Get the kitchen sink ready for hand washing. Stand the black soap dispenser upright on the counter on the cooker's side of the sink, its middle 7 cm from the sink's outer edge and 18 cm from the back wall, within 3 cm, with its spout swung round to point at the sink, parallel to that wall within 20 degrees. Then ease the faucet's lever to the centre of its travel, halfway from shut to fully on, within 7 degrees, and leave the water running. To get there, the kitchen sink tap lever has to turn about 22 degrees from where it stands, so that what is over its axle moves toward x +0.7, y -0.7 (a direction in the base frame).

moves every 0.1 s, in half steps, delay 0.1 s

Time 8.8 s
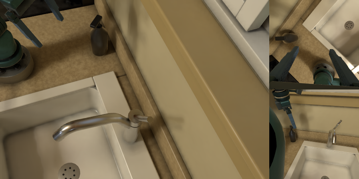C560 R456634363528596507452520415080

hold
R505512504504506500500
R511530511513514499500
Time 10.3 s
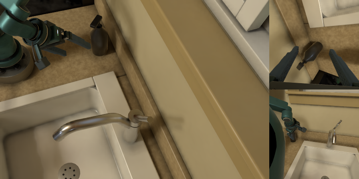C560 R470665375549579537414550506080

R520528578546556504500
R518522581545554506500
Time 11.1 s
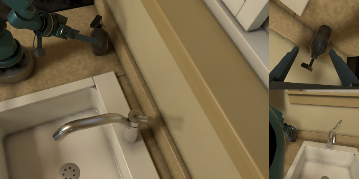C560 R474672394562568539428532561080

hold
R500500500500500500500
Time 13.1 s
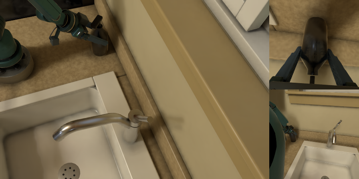C560 R486685407563570532454500589063

hold
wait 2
R500498500500496500500
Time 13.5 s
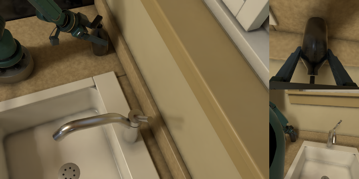C560 R486685407563570532454500589063

R502494501500492500500
R499488502502488501500
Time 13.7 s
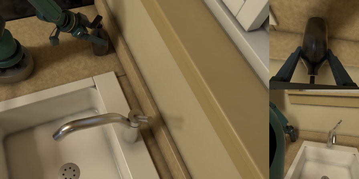C560 R486685407563570533453500588063

R498482499501482498500
R492478494501476498500
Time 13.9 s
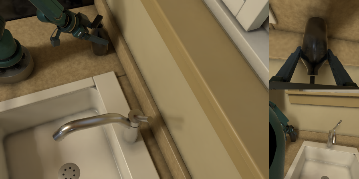C560 R486684408561571536450500587063

R487476490501470498500
R475472481500464500500
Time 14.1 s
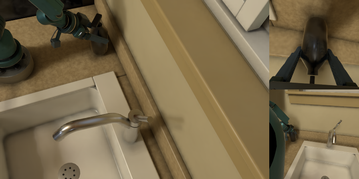C560 R486682407559570540444500583063

R462472471498456499500
R444476453498446499500
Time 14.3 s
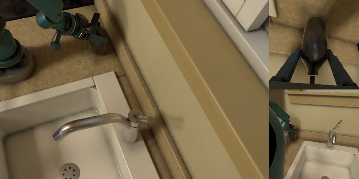C560 R484680406554570547435499576063

R430486438498438499500
R423502431498436499500
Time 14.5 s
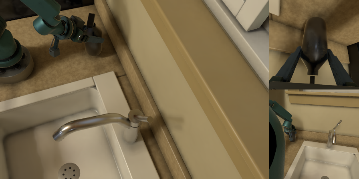C560 R479678402546570555424500564063

R423516431498436499500
R440524447500446500500
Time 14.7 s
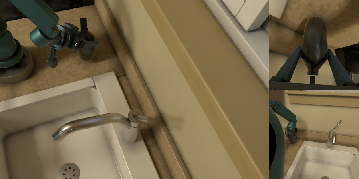C560 R472678396535570562413500549063

R461526464500460500500
R481518483500476500500
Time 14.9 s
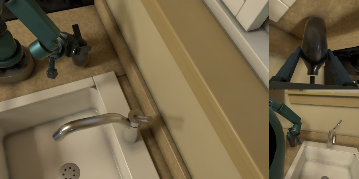C560 R467680391525570567406500535063

hold
hold
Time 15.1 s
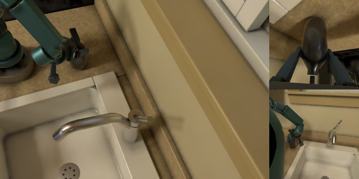C560 R466682390520570568404500528063

R500500500
hold
hold
